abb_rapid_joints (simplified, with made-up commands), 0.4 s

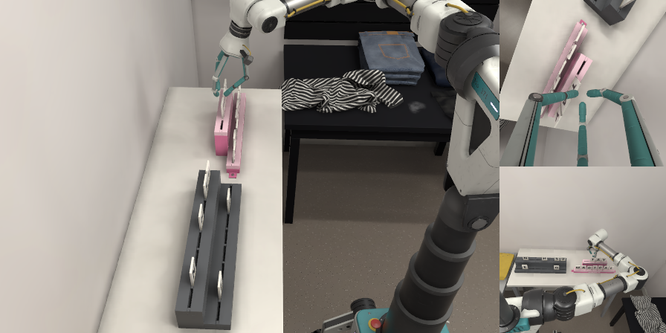R joints 84 80 -88 109 77 -72 38, 564 -500 192, 29 -3 -96, 95 -10 30, 20, tips 0 -17 200, 14 8 199, -15 8 199. Torso joints 459. Base. Camera 548 716 1031, -4 -72 -69, -100 6 0
MoveAbsJ [83.8,79.8,-88.5,109.4,76.6,-72.1,37.9], v10, fine, tool0;
g_MoveTo 20.4;
Set_thumb [0.0,-16.7,199.7];
Set_index [14.1,8.2,199.2];
Set_middle [-14.8,8.0,199.4];
Set_torso [459.2];
Set_base [0.0,0.0,0.0];

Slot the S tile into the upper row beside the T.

MoveAbsJ [86.9,71.5,-89.6,115.5,74.2,-77.4,51.9], v300, fine, tool0;
g_MoveTo 20.1;
Set_thumb [0.0,-16.6,199.7];
Set_index [14.6,7.8,199.3];
Set_middle [-14.2,8.1,199.5];
Set_base [0.1,0.0,0.0];
